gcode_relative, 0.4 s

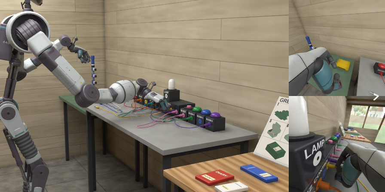R 842 -343 32, 45 -21 -87, -5 -98 21, 0, tips 21 50 131, 28 63 134, 9 54 83. L 592 500 304, 30 -36 -88, -76 -64 0, 10, tips 24 -37 133, 26 -80 135, 9 -54 93. Base. Camera -359 -2345 553, 45 87 -17, 89 -46 -1

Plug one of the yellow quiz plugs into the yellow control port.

T1 G91 G1 X-6.1 Y0.3 Z0.2 A0.0 B0.0 C0.0 S0.6
T1 M100 (middle) 0.0 1.1 -2.3
T2 G91 G1 X0.0 Y0.0 Z0.0 A0.0 B0.0 C0.0 S9.7
